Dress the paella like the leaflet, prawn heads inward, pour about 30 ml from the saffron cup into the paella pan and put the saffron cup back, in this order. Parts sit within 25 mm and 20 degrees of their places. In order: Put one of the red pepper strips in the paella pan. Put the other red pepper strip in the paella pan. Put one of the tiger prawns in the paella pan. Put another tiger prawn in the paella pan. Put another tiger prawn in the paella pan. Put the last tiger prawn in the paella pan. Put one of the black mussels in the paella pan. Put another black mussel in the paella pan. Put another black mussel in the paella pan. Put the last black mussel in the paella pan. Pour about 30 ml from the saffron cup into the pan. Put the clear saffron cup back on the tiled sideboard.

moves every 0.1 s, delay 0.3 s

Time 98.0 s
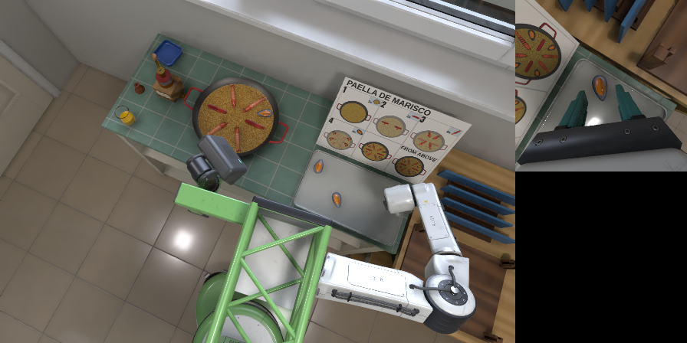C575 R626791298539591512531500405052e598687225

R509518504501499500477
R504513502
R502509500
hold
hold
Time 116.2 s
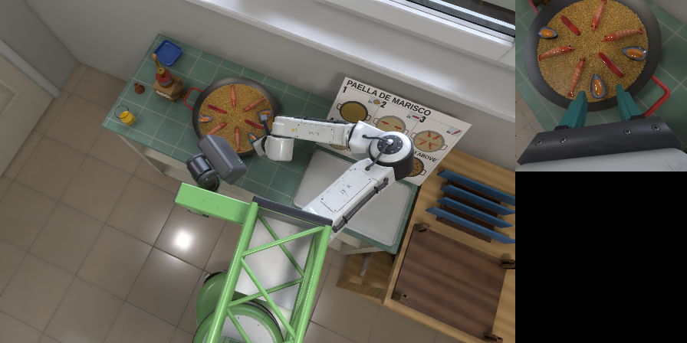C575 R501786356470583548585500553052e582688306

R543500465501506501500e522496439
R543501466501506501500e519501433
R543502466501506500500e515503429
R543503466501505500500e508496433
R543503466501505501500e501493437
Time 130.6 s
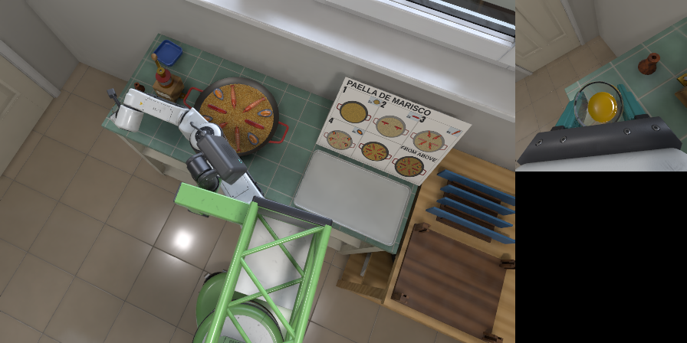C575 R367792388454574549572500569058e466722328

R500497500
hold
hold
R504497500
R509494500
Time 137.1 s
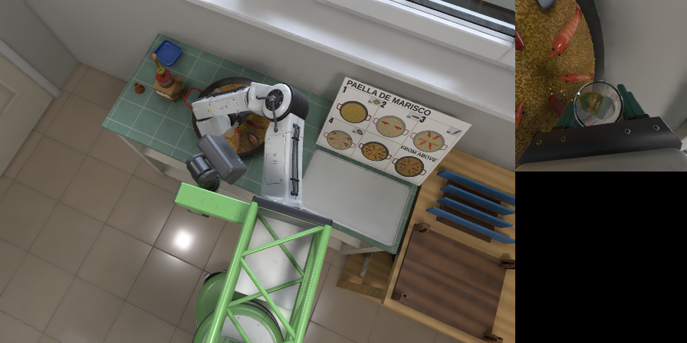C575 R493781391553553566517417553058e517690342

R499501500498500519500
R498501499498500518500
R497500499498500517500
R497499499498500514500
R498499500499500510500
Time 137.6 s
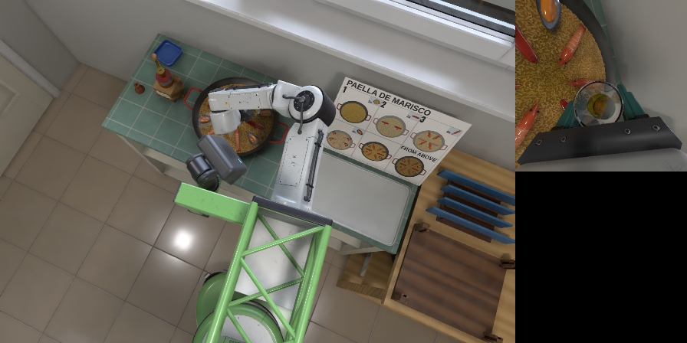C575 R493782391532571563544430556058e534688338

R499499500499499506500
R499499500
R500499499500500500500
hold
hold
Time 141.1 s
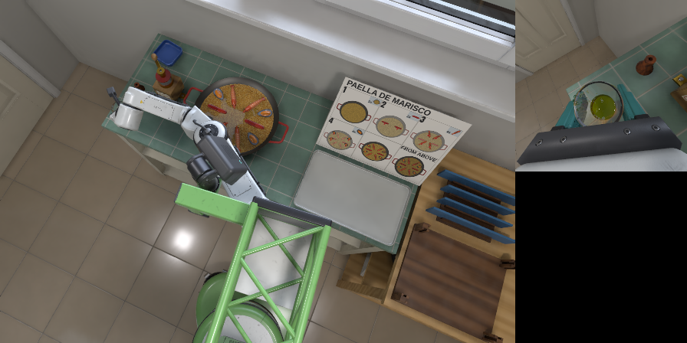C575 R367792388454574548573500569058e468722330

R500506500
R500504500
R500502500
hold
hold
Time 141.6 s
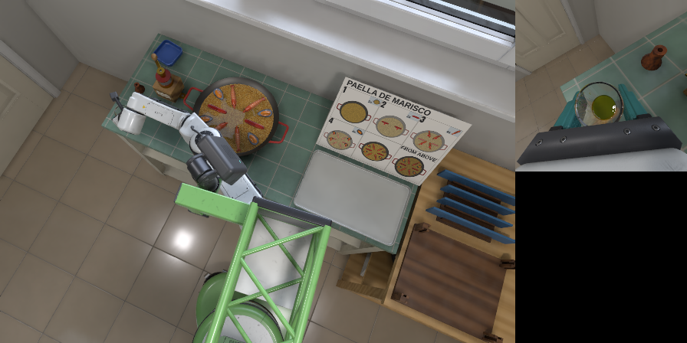C575 R366798388454574549573500569066e464727327

hold
hold
hold
R502495497
R505489494
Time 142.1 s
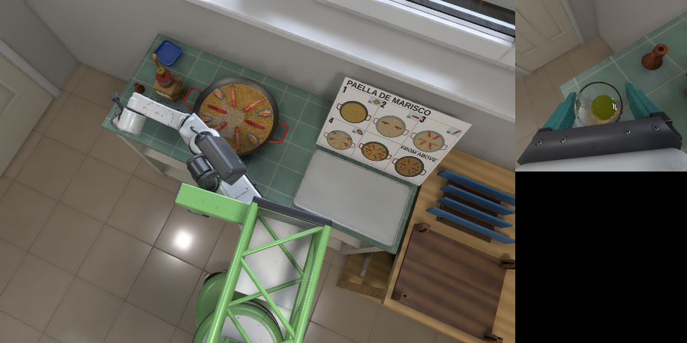C575 R366799388454574549573500569085e464727326

R510478490
R513470486
R516462483
R517458482
R518456482
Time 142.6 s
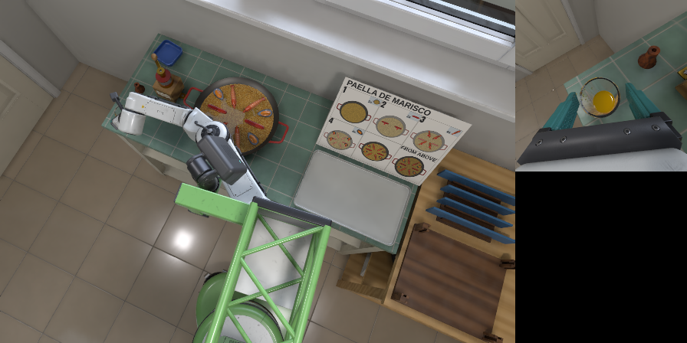C575 R369794386454574549573500569085e469724330

R516458482
R513464485
R510472489e511480504
R506483493e506486502
R503491496
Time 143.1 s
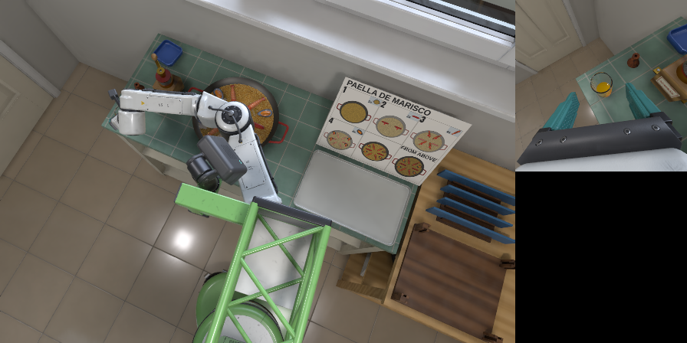C575 R378772376454574549573500569085e484710339

R501498498
hold
hold
hold
hold
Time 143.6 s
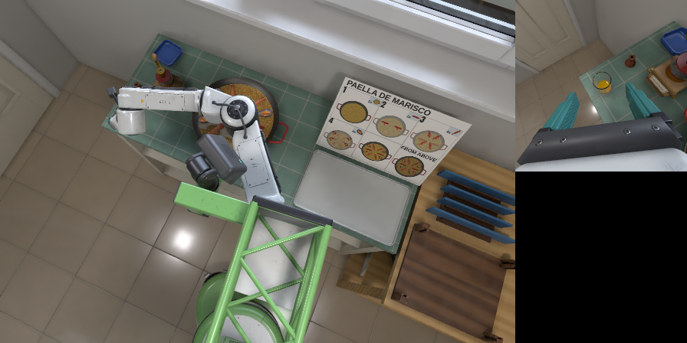C575 R380765374454574549573500569085e488703340

hold
hold
R500500499
hold
hold
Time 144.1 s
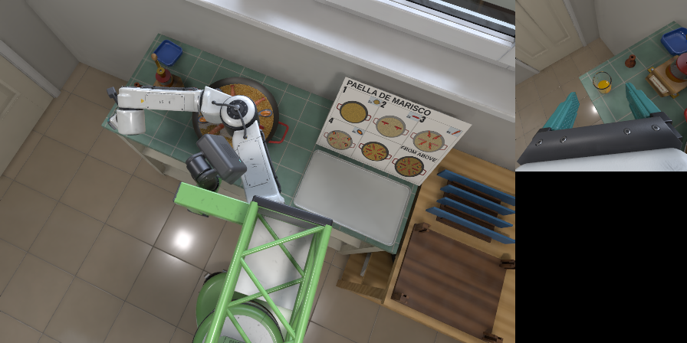C575 R380765374454574549573500569085e488703340

hold
hold
hold
hold
hold
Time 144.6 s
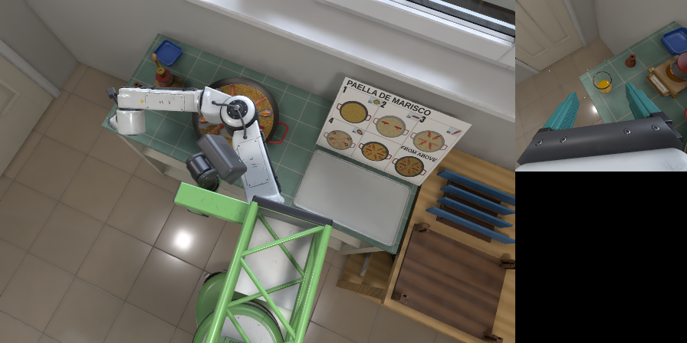C575 R380765373454574549573500569085e488703340

hold
hold
hold
hold
hold
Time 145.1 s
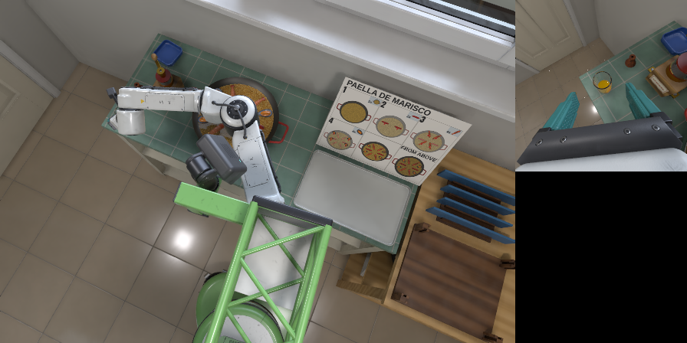C575 R380765373454574549573500569085e488703340

hold
hold
hold
hold
hold
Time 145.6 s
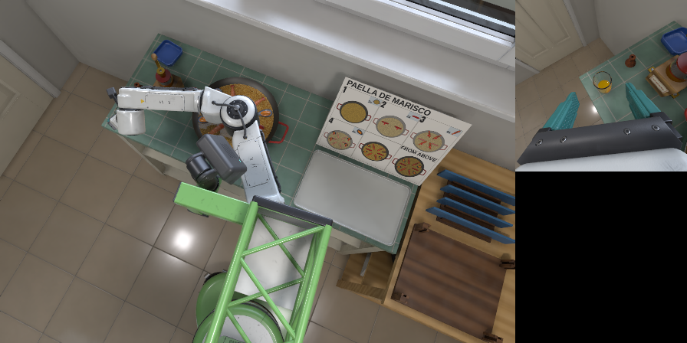C575 R380765373454574549573500569085e488703340

done
